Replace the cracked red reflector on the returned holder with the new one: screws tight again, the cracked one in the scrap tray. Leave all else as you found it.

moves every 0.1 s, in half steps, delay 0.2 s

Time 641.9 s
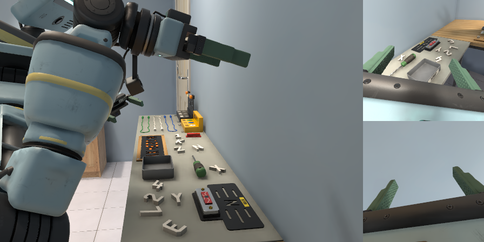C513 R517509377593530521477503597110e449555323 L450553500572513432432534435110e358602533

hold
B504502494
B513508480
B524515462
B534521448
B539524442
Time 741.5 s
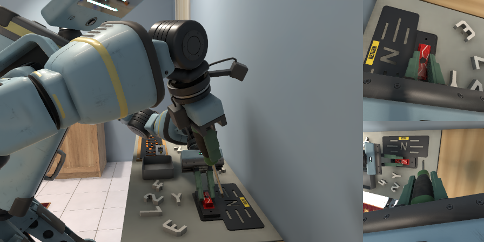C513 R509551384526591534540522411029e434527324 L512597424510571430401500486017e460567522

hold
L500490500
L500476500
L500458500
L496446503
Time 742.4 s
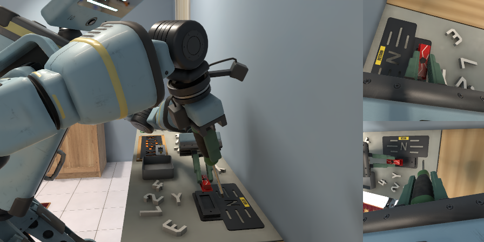C513 R509552384526591534540522411029e434527324 L510584427510571430401501486017e462563524

L443504589e467536587
L442508594500502502500e462530592
L442508594e458524593
L442508594500502500500e451520590
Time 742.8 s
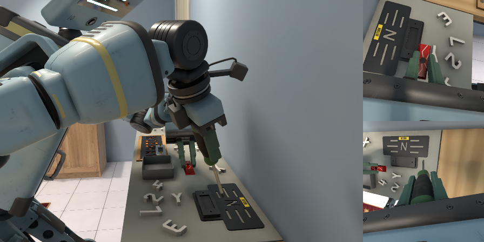C513 R509551384526590534540522411029e434527324 L499581445510571430401501486017e458568541

L442508594500502500500
L441508592
L446508587
L453508576500502500500
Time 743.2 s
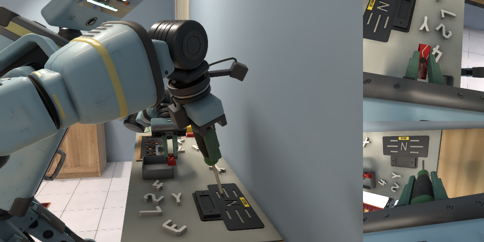C513 R509551384526590534540522411029e434527324 L486583465509571430401501487017e447572562

L464506557
L474504539500502502500
L489502518
L497502505
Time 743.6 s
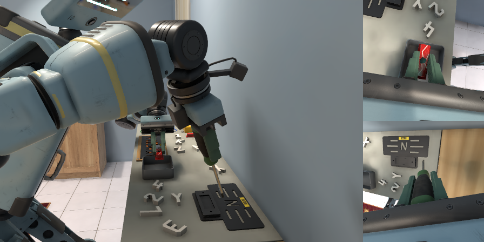C513 R509551384526591534540522411029e434527324 L476584480509571430401501488017e435573577

L500500500
hold
L500502500
L499522496
L499542494
L497550496
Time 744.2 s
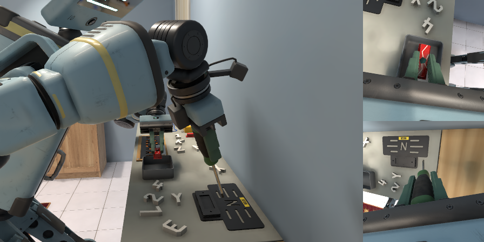C513 R509551384526591534540522411029e434527324 L475584482508571430401500489017e433572579

L500552500
L500542502
L500526500
L500512500
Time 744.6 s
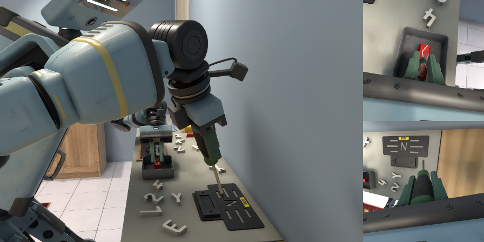C513 R509551384526591534540522411029e434527324 L475594481508571430401500489017e429577579

hold
hold
L500500500
hold
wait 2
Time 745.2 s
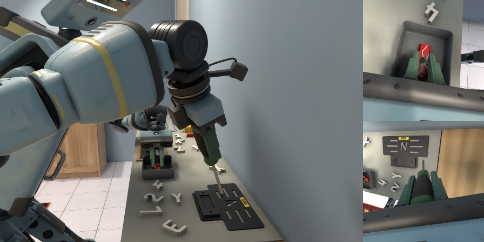C513 R509552384526591534540522411029e434527324 L475597481508571430401500489017e427578579

L500500500500500500515
hold
hold
hold
L500492500
